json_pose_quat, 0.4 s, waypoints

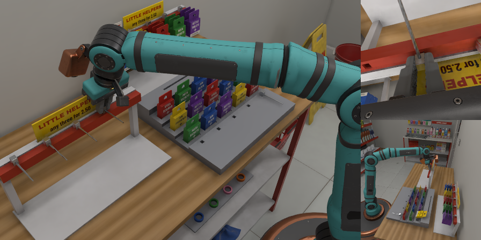R 793 116 216, 30 -11 -95, 34 94 0, 13. Camera 313 716 854, 28 -68 -68, -91 -40 2
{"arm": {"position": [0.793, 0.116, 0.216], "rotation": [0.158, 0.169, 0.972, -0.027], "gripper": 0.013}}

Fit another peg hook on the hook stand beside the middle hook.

{"arm": {"position": [0.792, 0.116, 0.211], "rotation": [0.160, 0.171, 0.972, -0.028], "gripper": 0.000}}
